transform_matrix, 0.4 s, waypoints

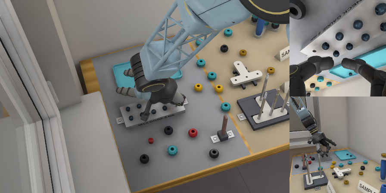R 648 344 825, 42 -15 -90, 56 82 12, 14, tips 0 -20 158, 30 124 158, 0 18 161, -30 123 158. Base. Camera -47 462 1715, 62 -6 -78, -19 -98 -8
matrix: -0.716 0.559 0.419 0.648 0.553 0.820 -0.150 0.344 -0.427 0.124 -0.896 0.825; gripper: 0.014; thumb: 0.000 -0.020 0.158; index: 0.030 0.124 0.158; middle: 0.000 0.018 0.161; ring: -0.030 0.123 0.158
base: 0.000 0.000 0.000

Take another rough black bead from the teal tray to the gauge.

matrix: -0.723 0.561 0.403 0.658 0.556 0.819 -0.142 0.341 -0.410 0.121 -0.904 0.827; index: 0.030 0.126 0.156; ring: -0.030 0.125 0.157
